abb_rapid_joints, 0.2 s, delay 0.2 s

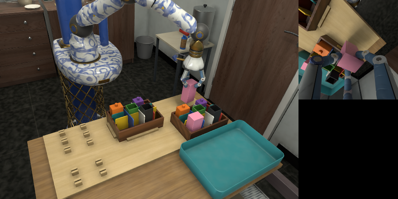R joints -31 49 18 73 -15 60 -48, 489 378 183, 0 1 -100, -15 99 1, 42, tips 0 -26 146, 27 14 146, -27 14 146. Torso joints 586. Base. Camera 1154 -259 758, -67 42 -61, 49 87 6
MoveAbsJ [-30.8,48.6,18.1,73.2,-15.5,60.1,-47.9], vmax, fine, tool0;
g_MoveTo 41.9;
Set_thumb [0.0,-26.2,145.7];
Set_index [26.8,14.3,146.3];
Set_middle [-27.0,13.9,146.3];
Set_torso [585.8];
Set_base [0.0,0.0,0.0];

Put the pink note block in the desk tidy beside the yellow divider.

MoveAbsJ [-17.9,35.1,18.7,89.0,-12.4,58.2,-55.3], vmax, fine, tool0;
g_MoveTo 27.7;
Set_thumb [0.0,-24.3,144.8];
Set_index [17.9,12.4,143.3];
Set_middle [-18.0,12.2,143.5];
Set_base [-0.1,0.1,0.0];
